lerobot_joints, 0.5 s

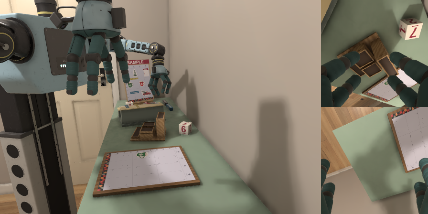R joints -19 124 31 116 123 -83 -51, 400 -281 322, 0 0 -100, 0 100 0, 112, tips 19 -66 131, 19 66 131, -19 66 131, -19 -66 131. L joints 66 103 -73 127 -75 67 0, 354 337 186, 13 -32 -94, 92 -32 23, 38, tips 19 27 131, 19 -27 131, -19 -27 131, -19 27 131. Torso joints 729. Base. Camera 597 -616 367, -24 94 -26, 97 24 -3
{"right_j1.pos": -19.1, "right_j2.pos": 124.4, "right_j3.pos": 30.8, "right_j4.pos": 116.1, "right_j5.pos": 122.5, "right_j6.pos": -82.6, "right_j7.pos": -51.0, "right_grip.pos": 100, "right_thumb_x.pos": 18.6, "right_thumb_y.pos": -65.8, "right_thumb_z.pos": 131.2, "right_index_x.pos": 18.6, "right_index_y.pos": 65.7, "right_index_z.pos": 131.2, "right_middle_x.pos": -18.6, "right_middle_y.pos": 65.7, "right_middle_z.pos": 131.2, "right_ring_x.pos": -18.6, "right_ring_y.pos": -65.7, "right_ring_z.pos": 131.2, "left_j1.pos": 65.8, "left_j2.pos": 103.4, "left_j3.pos": -73.4, "left_j4.pos": 127.5, "left_j5.pos": -74.8, "left_j6.pos": 66.8, "left_j7.pos": -0.3, "left_grip.pos": 34, "left_thumb_x.pos": 18.6, "left_thumb_y.pos": 27.0, "left_thumb_z.pos": 131.0, "left_index_x.pos": 18.6, "left_index_y.pos": -26.7, "left_index_z.pos": 131.2, "left_middle_x.pos": -18.6, "left_middle_y.pos": -27.1, "left_middle_z.pos": 131.5, "left_ring_x.pos": -18.6, "left_ring_y.pos": 26.7, "left_ring_z.pos": 131.1, "t1.pos": 729.3, "forward.pos": 0.0, "left.pos": 0.0, "turn_left.pos": 0.0}

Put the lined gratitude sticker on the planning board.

{"right_j1.pos": -19.1, "right_j2.pos": 124.6, "right_j3.pos": 30.9, "right_j4.pos": 115.9, "right_j5.pos": 122.6, "right_j6.pos": -82.7, "right_j7.pos": -51.1, "right_grip.pos": 100, "right_thumb_x.pos": 18.6, "right_thumb_y.pos": -65.8, "right_thumb_z.pos": 131.2, "right_index_x.pos": 18.6, "right_index_y.pos": 65.7, "right_index_z.pos": 131.2, "right_middle_x.pos": -18.6, "right_middle_y.pos": 65.7, "right_middle_z.pos": 131.2, "right_ring_x.pos": -18.6, "right_ring_y.pos": -65.7, "right_ring_z.pos": 131.2, "left_j1.pos": 70.2, "left_j2.pos": 118.5, "left_j3.pos": -86.8, "left_j4.pos": 110.3, "left_j5.pos": -56.8, "left_j6.pos": 70.3, "left_j7.pos": -57.4, "left_grip.pos": 34, "left_thumb_x.pos": 18.6, "left_thumb_y.pos": 26.6, "left_thumb_z.pos": 131.2, "left_index_x.pos": 18.6, "left_index_y.pos": -26.8, "left_index_z.pos": 131.2, "left_middle_x.pos": -18.6, "left_middle_y.pos": -27.1, "left_middle_z.pos": 131.4, "left_ring_x.pos": -18.6, "left_ring_y.pos": 26.8, "left_ring_z.pos": 131.1, "t1.pos": 728.0, "forward.pos": -0.2, "left.pos": 0.1, "turn_left.pos": 0.0}
